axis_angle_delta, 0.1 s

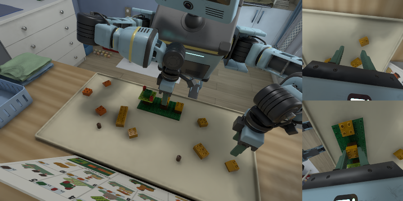R 404 -21 61, 1 -2 -100, 100 0 1, 31. L 537 256 79, 0 -2 -100, 99 -15 0, 52. Base. Camera 888 47 552, -67 -18 -72, -32 94 6

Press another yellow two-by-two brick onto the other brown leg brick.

right position: 0.0 0.0 0.0; gripper: 0.0
left position: 2.1 0.8 -0.8; rotation: 0.02 0.01 1.00 15.4
